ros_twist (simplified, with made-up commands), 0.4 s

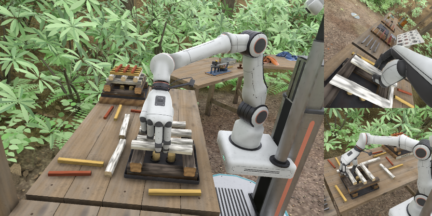R 500 371 133, 0 1 -100, 1 100 1, 21, tips 22 46 176, 34 87 178, 9 87 177, -14 60 79, -31 60 72. Base. Camera 493 1058 600, 2 -91 -42, -100 -5 6

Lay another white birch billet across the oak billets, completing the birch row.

twist: {linear: {x: -0.016, y: -0.009, z: -0.051}, angular: {x: 0.00, y: 0.00, z: 0.00}}
gripper: {position: 0.006}
thumb: {thumb_x: 0.000, thumb_y: 0.000, thumb_z: 0.000}
index: {index_x: 0.000, index_y: 0.000, index_z: 0.000}
middle: {middle_x: 0.000, middle_y: 0.000, middle_z: 0.000}
ring: {ring_x: 0.000, ring_y: 0.000, ring_z: 0.000}
little: {little_x: 0.000, little_y: 0.000, little_z: 0.000}
cmd_vel: {linear: {x: 0.000, y: 0.000}, angular: {z: 0.000}}
